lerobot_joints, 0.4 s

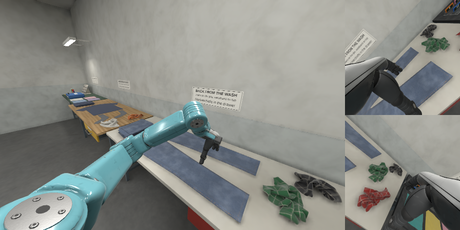R joints 92 46 -68 108 -117 90 -123, 528 -204 1181, 0 0 -100, 100 0 0, 96, tips 15 -12 123, 21 106 124, 4 106 125. L joints 68 47 -41 114 53 -99 46, 510 248 1153, 0 0 -100, -100 0 0, 96, tips 15 12 123, 21 -106 124, 4 -106 125. Torso joints 379. Base. Head 45 20. Camera 111 65 1476, 66 67 -34, 71 -71 0
{"right_j1.pos": 92.3, "right_j2.pos": 45.7, "right_j3.pos": -68.4, "right_j4.pos": 107.6, "right_j5.pos": -117.4, "right_j6.pos": 90.2, "right_j7.pos": -123.3, "right_grip.pos": 100, "right_thumb_x.pos": 15.0, "right_thumb_y.pos": -12.0, "right_thumb_z.pos": 123.1, "right_index_x.pos": 21.2, "right_index_y.pos": 105.6, "right_index_z.pos": 124.3, "right_middle_x.pos": 4.0, "right_middle_y.pos": 106.3, "right_middle_z.pos": 125.3, "left_j1.pos": 67.9, "left_j2.pos": 46.7, "left_j3.pos": -41.3, "left_j4.pos": 113.8, "left_j5.pos": 52.7, "left_j6.pos": -99.1, "left_j7.pos": 45.9, "left_grip.pos": 100, "left_thumb_x.pos": 15.2, "left_thumb_y.pos": 12.0, "left_thumb_z.pos": 123.1, "left_index_x.pos": 21.2, "left_index_y.pos": -105.7, "left_index_z.pos": 124.2, "left_middle_x.pos": 4.1, "left_middle_y.pos": -106.2, "left_middle_z.pos": 125.3, "t1.pos": 378.6, "forward.pos": 0.0, "left.pos": 0.0, "turn_left.pos": 0.0, "pan.pos": 45.1, "tilt.pos": 20.0}

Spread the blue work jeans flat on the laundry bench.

{"right_j1.pos": 92.4, "right_j2.pos": 45.5, "right_j3.pos": -68.4, "right_j4.pos": 107.6, "right_j5.pos": -117.4, "right_j6.pos": 90.3, "right_j7.pos": -123.2, "right_grip.pos": 100, "right_thumb_x.pos": 15.0, "right_thumb_y.pos": -12.0, "right_thumb_z.pos": 123.1, "right_index_x.pos": 21.2, "right_index_y.pos": 105.6, "right_index_z.pos": 124.3, "right_middle_x.pos": 4.0, "right_middle_y.pos": 106.3, "right_middle_z.pos": 125.3, "left_j1.pos": 67.9, "left_j2.pos": 46.8, "left_j3.pos": -41.2, "left_j4.pos": 113.8, "left_j5.pos": 52.7, "left_j6.pos": -99.1, "left_j7.pos": 45.8, "left_grip.pos": 100, "left_thumb_x.pos": 15.2, "left_thumb_y.pos": 12.0, "left_thumb_z.pos": 123.1, "left_index_x.pos": 21.2, "left_index_y.pos": -105.7, "left_index_z.pos": 124.2, "left_middle_x.pos": 4.1, "left_middle_y.pos": -106.2, "left_middle_z.pos": 125.3, "t1.pos": 378.6, "forward.pos": 0.0, "left.pos": 32.0, "turn_left.pos": 0.1, "pan.pos": 44.9, "tilt.pos": 20.1}
